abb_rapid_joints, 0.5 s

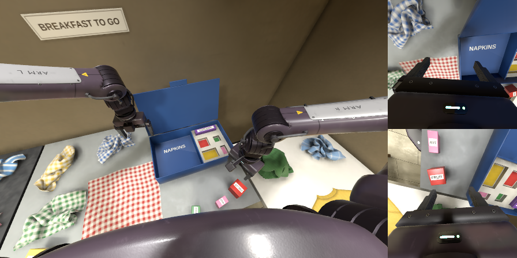R joints 114 61 -128 140 -70 -5 43, 305 -221 139, 1 0 -100, 86 51 1, 80. L joints 121 31 -135 99 -59 22 154, 509 192 183, 0 0 -100, 0 -100 0, 110. Torso joints 767. Base. Head -8 52. Camera 130 -11 670, 61 -9 -79, -14 -99 0
T_ROB_R: MoveAbsJ [114.4,60.7,-128.4,139.8,-69.8,-5.4,43.4], vmax, fine, tool0;
T_ROB_R: g_MoveTo 80.4;
T_ROB_L: MoveAbsJ [121.1,30.6,-134.8,98.6,-58.9,22.0,153.6], vmax, fine, tool0;
T_ROB_L: g_MoveTo 110.0;
Set_torso [766.5];
Set_base [0.0,0.0,0.0];
Set_head [-8.0,51.9];

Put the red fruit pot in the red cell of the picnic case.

T_ROB_R: MoveAbsJ [103.7,67.3,-123.7,144.4,-73.0,-13.9,40.7], vmax, fine, tool0;
T_ROB_L: MoveAbsJ [121.1,30.6,-134.8,98.5,-58.9,22.2,153.5], vmax, fine, tool0;
Set_torso [765.5];
Set_base [-0.2,0.1,0.0];
